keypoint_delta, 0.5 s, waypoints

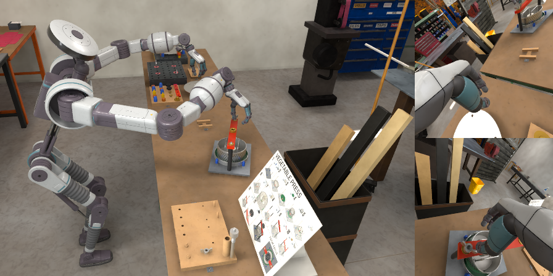R 202 905 1611, 0 100 0, 79 0 -61, 48, tips 21 23 153, 30 91 155, 5 91 154. L -47 914 2261, 0 100 1, -89 0 45, 16, tips 21 -40 153, 30 -76 155, 6 -76 155. Base. Camera 1107, 1 54 84, 100 -3 0

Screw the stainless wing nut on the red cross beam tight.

R482488542505500480494500519t501508500i500493500m501493500 L500500500t500500500i500500500m500499499 B500500500
